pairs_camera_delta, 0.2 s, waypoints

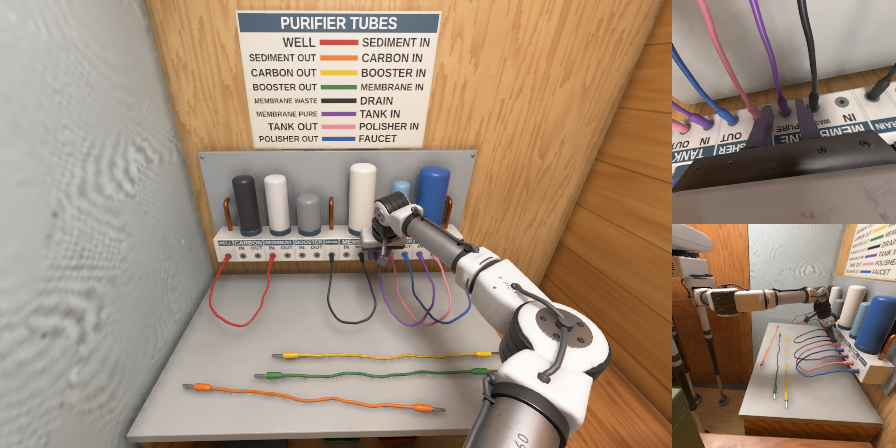R 119 89 807, -2 55 84, -100 3 -5, 32. Base. Head 0 28. Camera 618, 0 -88 -47

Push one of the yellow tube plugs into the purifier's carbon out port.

position x=-1 y=+11 z=-46 rotation rx=-0.1 ry=+0.0 rz=+0.0 | base forward=+0 left=+0 turn_left=+0.0 | head pan=+0.1 tilt=+0.1
